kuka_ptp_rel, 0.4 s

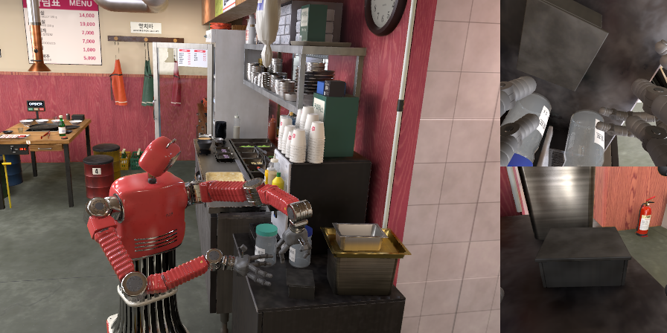R joints 62 -2 -74 90 -12 -38 147, 580 292 88, 65 75 -12, 76 -65 0, 126, tips 18 -82 143, 18 82 142, -18 81 143, -18 -81 142. L joints 120 20 -109 36 -77 114 -95, 667 329 184, -30 19 -93, -31 -94 -9, 80, tips 18 48 147, 18 -48 146, -18 -48 146, -18 47 147. Torso joints 226. Camera 1769 -745 983, -76 59 -28, 60 80 3

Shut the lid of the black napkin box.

END
